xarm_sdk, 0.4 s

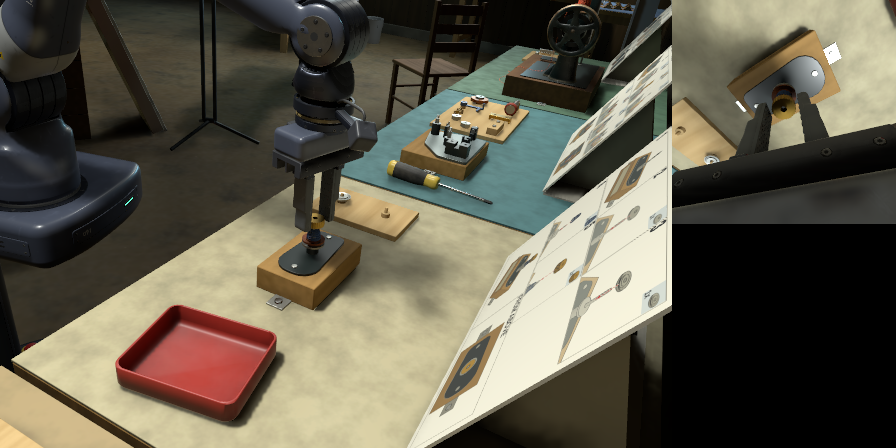R 564 -100 91, 0 0 -100, -49 -87 0, 32. Camera 702 -700 424, -16 86 -49, 97 23 9
arm.set_servo_cartesian([563.8, -99.9, 91.1, -179.8, -0.2, -29.1])
arm.set_gripper_position(245)

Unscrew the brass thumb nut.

arm.set_servo_cartesian([563.6, -99.9, 90.8, -179.5, -0.4, -66.7])
